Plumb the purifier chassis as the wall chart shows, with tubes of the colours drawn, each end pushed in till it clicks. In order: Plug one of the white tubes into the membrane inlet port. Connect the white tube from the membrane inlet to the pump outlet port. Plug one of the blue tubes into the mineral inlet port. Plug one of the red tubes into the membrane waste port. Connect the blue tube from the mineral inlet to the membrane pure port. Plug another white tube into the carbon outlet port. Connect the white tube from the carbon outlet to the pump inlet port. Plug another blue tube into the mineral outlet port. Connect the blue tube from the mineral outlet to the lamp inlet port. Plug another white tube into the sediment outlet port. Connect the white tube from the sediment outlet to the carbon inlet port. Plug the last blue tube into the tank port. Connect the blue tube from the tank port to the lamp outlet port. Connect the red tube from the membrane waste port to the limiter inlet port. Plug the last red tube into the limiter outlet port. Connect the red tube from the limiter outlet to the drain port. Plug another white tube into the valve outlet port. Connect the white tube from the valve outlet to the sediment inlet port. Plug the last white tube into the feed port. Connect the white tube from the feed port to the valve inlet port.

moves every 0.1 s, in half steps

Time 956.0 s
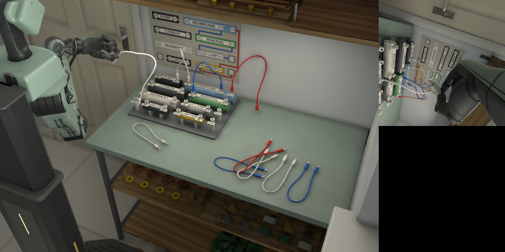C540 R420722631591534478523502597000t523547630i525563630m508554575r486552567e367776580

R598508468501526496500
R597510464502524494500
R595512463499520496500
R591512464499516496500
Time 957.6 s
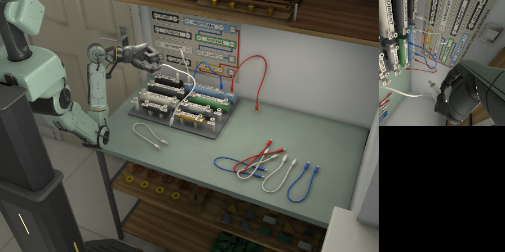C540 R461727613585531457545500589000t523546630i526563630m508554575r486552567e389781572

Rr500500501
hold
hold
hold
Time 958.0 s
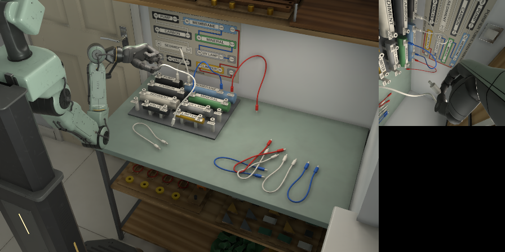C540 R461727613585531457546500589000t523546630i526563630m508554575r486552567e389781572

hold
hold
hold
hold
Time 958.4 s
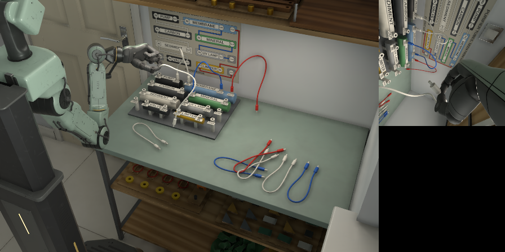C540 R461727613585531457546500589000t523546630i526563630m508554575r486552567e389781572

hold
hold
hold
hold
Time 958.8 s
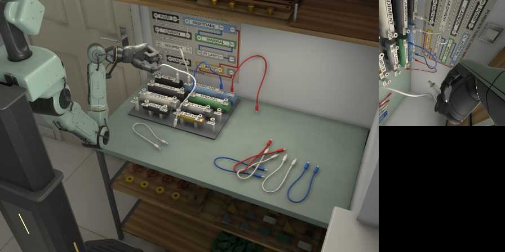C540 R461727613585531457546500589000t523546631i526563630m508554575r486552567e389781572

hold
hold
hold
hold
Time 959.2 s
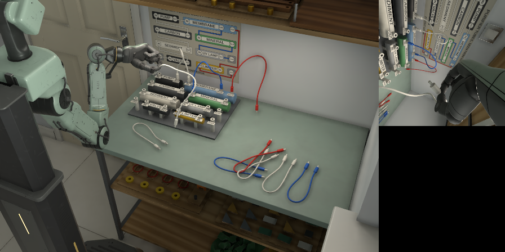C540 R461727613585531457546500589000t523546631i526563630m508554575r486552567e389781572

hold
hold
hold
hold
hold
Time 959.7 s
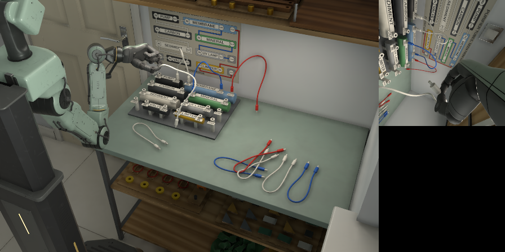C540 R461727613585531457546500589000t523546631i526563630m508554575r486552567e389781572

hold
hold
hold
hold
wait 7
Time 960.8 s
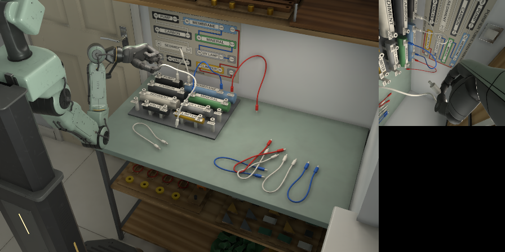C540 R461727613585531457546500589000t523546631i526563630m508554575r486552567e389781572

hold
hold
hold
hold
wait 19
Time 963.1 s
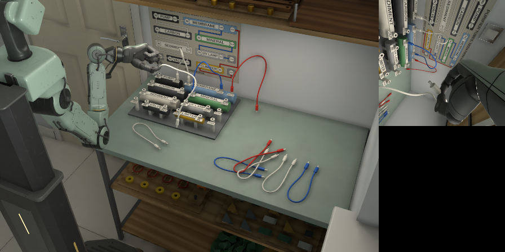C540 R461727613585531457546500589000t523546631i526563630m508554575r486552567e389781572

hold
hold
hold
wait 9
R506506506
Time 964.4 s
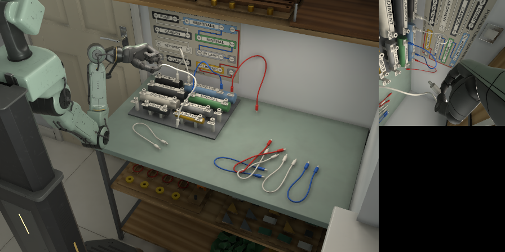C540 R461728613585531457545500589000t523546631i526563630m508554575r486552567e389781572

R514512513
R520518515
R520526515
R518538517500500500500
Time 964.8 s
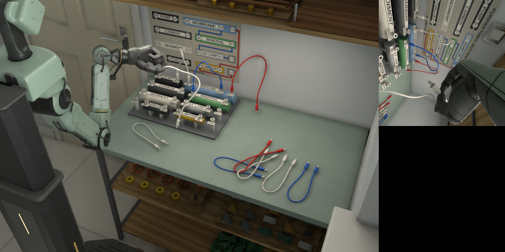C540 R465733616584531456546500589000t523546631i526563630m508554575r486552567e391782570

R516546516
R513560513
R511572510
R510578514499496497500
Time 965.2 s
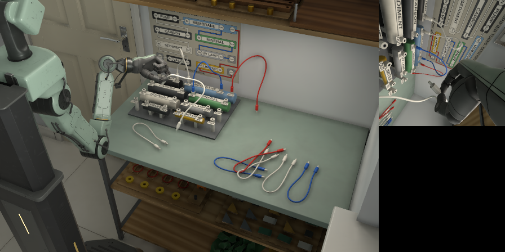C540 R468747619584531456546500589000t523546631i526563630m508554575r486552567e389786562

R511576525497492497500t501515491i501489494
R517566542492490497500
R524552559491488497500t501518489i500486492
R529538569491486495500t501520487i499485490
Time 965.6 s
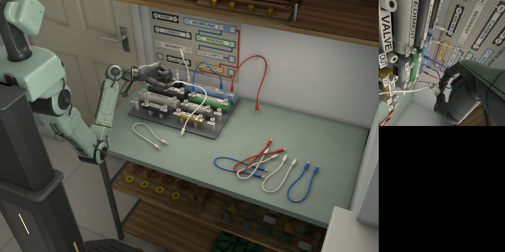C540 R473760630588526461540504592000t524546630i528563630m508554575r486552567e388788557

R530530572493486496500t501522486i499483489
R530528572495488496500t503524484i503481487
R532528574495490496500t504526482i504479485
R530530572494492498500
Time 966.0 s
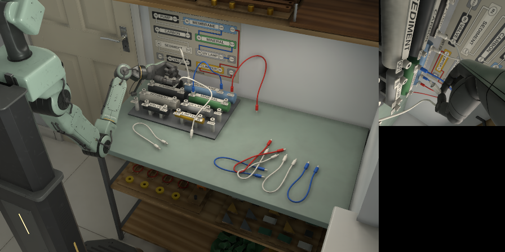C540 R480767646591521466534508594000t522547630i525563630m508554575r486552567e391785564

R529530569496492499500i505479485
R525528563
R522524554500496500500
R519520544
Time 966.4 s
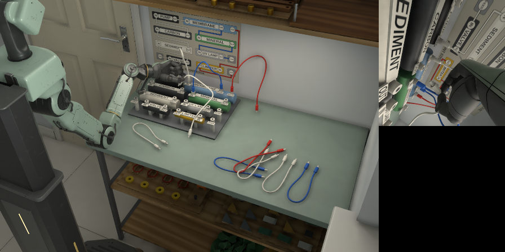C540 R485773659592520467531509594000t522547630i525563630m508554575r486552567e395780572

R517518537
R513514530
R510512520
R505506510t504525483i505480486
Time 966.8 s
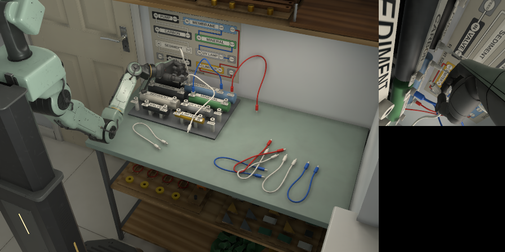C540 R488776665592520468531509595000t522547630i525563630m508554575r486552567e397777576

Rt503521487i504483490m500500499r500500499
Rt502517490i503487493m500501498r500501498
R500500500500498500500t502514492i502490495
Rm501500500r500499500
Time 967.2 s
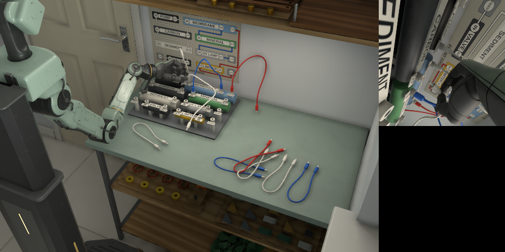C540 R488776665593520469530509595000t522546631i525563630m508555574r486553566e397777576

Ri502489494m500499501r500499501
hold
Rm500500501
hold
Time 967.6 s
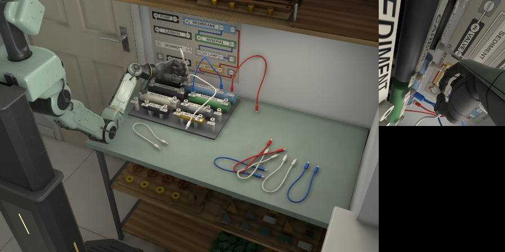C540 R488776665593520469530509595000t524546631i529563631m508554575r486552567e397777576

hold
hold
hold
hold
hold
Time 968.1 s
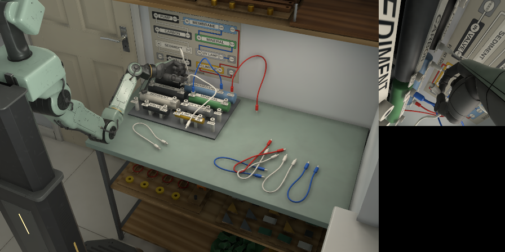C540 R488776665593520469530509595000t524546631i529563631m508555575r486552567e397777576

hold
R509502492504508499500
R519506488510514497500
R524508485510516495500t500516490i498489493
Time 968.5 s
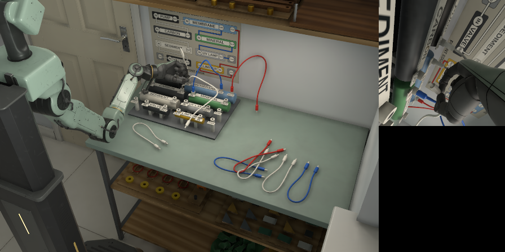C540 R490777663591520463537504593000t524546631i529563630m508555575r486552567e397776577

R524508485510516495500t501518489i499486492
R516512491t501521487i499484490
R506518496t502523485i501482488
R501522498t503522485
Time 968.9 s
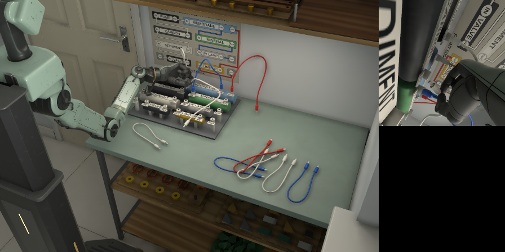C540 R493780661589520459542500591000t522546631i526563630m508555575r486552567e398776578

R498520499t502518489i502486492m500500499r500501499
R494510504t502514491i502490494
R489502507501500503500
R485496507m500500501r500499501
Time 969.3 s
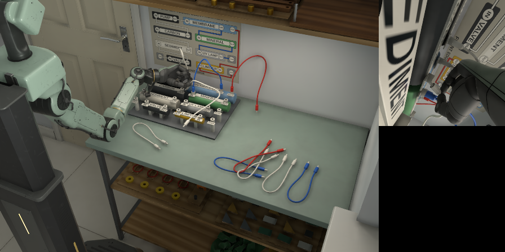C540 R491782662589521459542500591000t522546631i525563630m508554574r486553566e398776578

R483492507502500505500
R482492509502500505500
R482494509502500505500
R480498510502500507500i502489494
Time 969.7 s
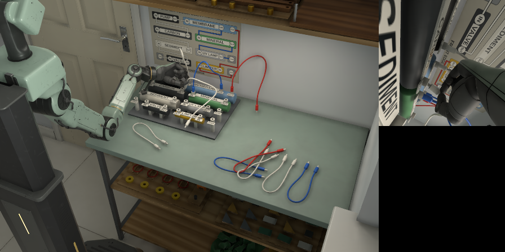C540 R487781663588525459542500591000t522546631i525563630m508555575r486552567e397775579

R480496508502500505500
R488488504501500503500t501513492i501491495
R497480501501500503500m500499501r500500501
R503480499506508506500i500491495
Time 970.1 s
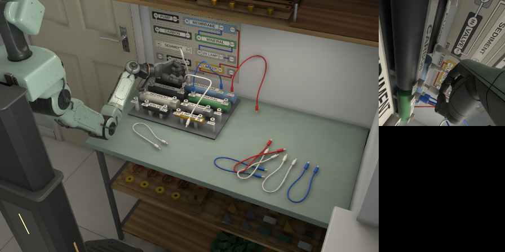C540 R485778664587529459542500591000t522546631i526563630m508554576r486552568e396775580

R504486495513516513500t501514492i501490495
R504490495514520515500t501515491i501489494
R502492494513520517500
R502492494516520516500t501514492i500490495
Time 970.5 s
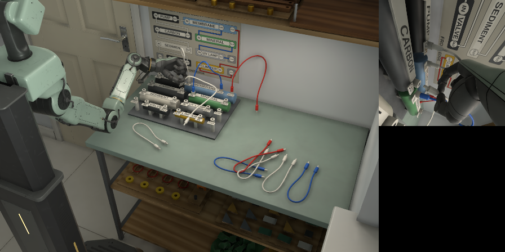C540 R485777663576543452555496583000t524546631i531562630m508554576r486552568e398770585

R504496495516520516500i497491494
R504498495514520515500i498490494
R502500494514520515500t502516491i501488493
R502504494514520515500t500515491i496491494
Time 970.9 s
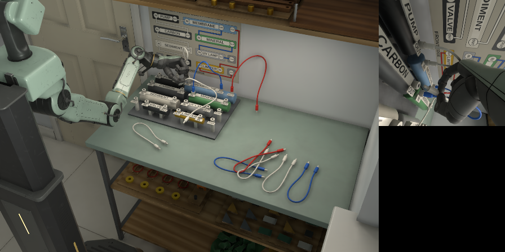C540 R485778661563557446568495573000t522546631i527562630m508554576r486552568e401766589

R504502495514518515500t500516490i497489493
R504502495509510510500t503515491r500500499
Ri502489494
Rt502515491
